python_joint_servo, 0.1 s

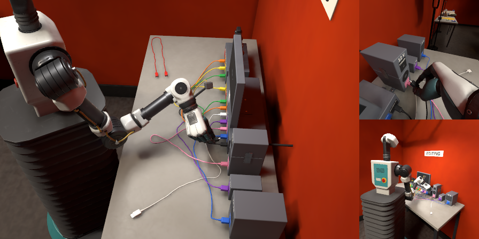R joints 18 0 98 -50 -101 115, 463 -373 135, 49 -27 -83, -49 -87 0, 3, tips 17 34 125, 16 60 126, 7 45 63, -10 43 56, -22 41 52. Torso joints 366. Base. Camera -7 -1016 1089, 31 60 -73, 89 -46 0
arm.servo_j([0.312, -0.006, 1.715, -0.866, -1.759, 2.004])
arm.gripper.move(0.003)
arm.move_thumb(0.017, 0.034, 0.125)
arm.move_index(0.016, 0.060, 0.126)
arm.move_middle(0.007, 0.045, 0.063)
arm.move_ring(-0.010, 0.043, 0.056)
arm.move_little(-0.022, 0.041, 0.052)
torso.move(0.366)
base.move(0.000, 0.000, 0.000)

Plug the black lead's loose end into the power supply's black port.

arm.gripper.move(0.000)
arm.move_thumb(0.017, 0.041, 0.122)
arm.move_index(0.017, 0.052, 0.124)
arm.move_middle(0.007, 0.046, 0.063)
arm.move_little(-0.021, 0.041, 0.051)
base.move(-0.003, -0.008, 0.002)
